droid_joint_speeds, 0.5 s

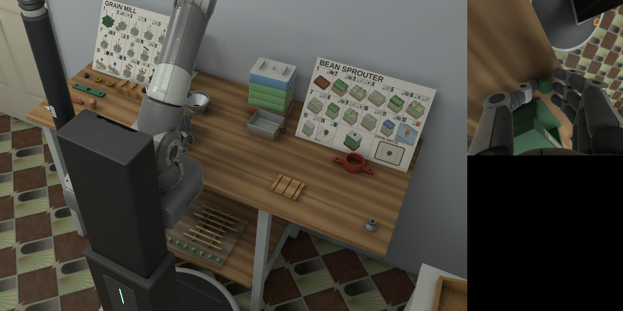R joints 0 36 25 138 -42 18 -97, 346 157 32, -10 6 -99, -87 48 11, 26, tips 0 -26 176, 30 23 178, 0 24 178, -30 24 178. Torso joints 817. Base. Camera -669 -621 1282, 63 33 -70, 48 -87 2

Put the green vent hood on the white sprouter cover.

[0.31, -0.38, 0.27, 0.05, 0.40, 0.32, -0.38, 0.93, 0.000, -0.001, 0.001, 0.000, 0.000, 0.000, 0.000, 0.000, 0.000, 0.000, 0.000, 0.000, -0.001, 0.000, 0.000, 0.000]
